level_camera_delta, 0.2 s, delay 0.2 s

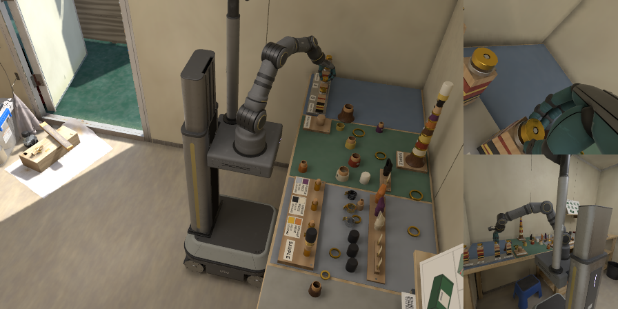R 458 1180 1726, 0 100 0, 100 0 -1, 20, tips 9 22 104, 21 54 105, 5 55 105. Base. Camera 1318, 0 70 71, 100 -1 0

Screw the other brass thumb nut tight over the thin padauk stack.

R499499502499513500484t512529488i496483494m499484493 B500500500
